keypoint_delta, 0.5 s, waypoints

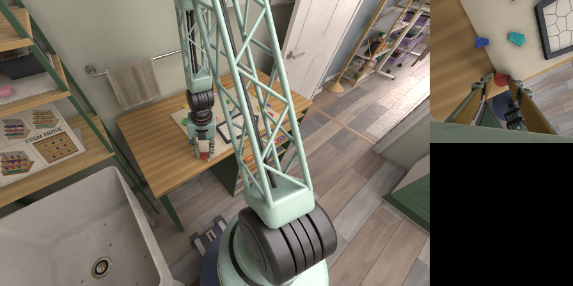R -54 740 540, 0 100 0, 100 0 2, 47. Base. Camera 784, 0 77 63, 100 0 0

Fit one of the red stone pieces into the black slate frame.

R514473514513500500486500498 B500500500
